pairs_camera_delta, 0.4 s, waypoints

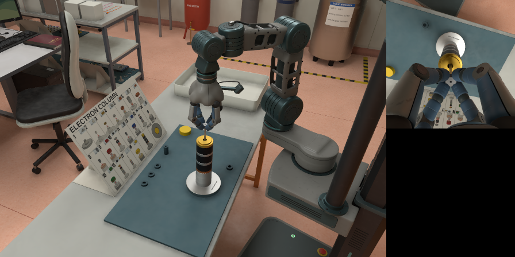R 39 -16 1023, 0 80 60, -80 35 -48, 12, tips 0 -16 157, 16 0 157, 0 16 157, -15 0 157. Camera 890, 0 -80 -59

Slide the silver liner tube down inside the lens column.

position x=+0 y=+35 z=+27 rotation rx=+0.0 ry=+0.0 rz=+0.0 grip=-12 thumb thumb_x=+0 thumb_y=+9 thumb_z=-5 index index_x=-14 index_y=+0 index_z=-7 middle middle_x=+1 middle_y=-16 middle_z=-8 ring ring_x=+14 ring_y=+0 ring_z=-7
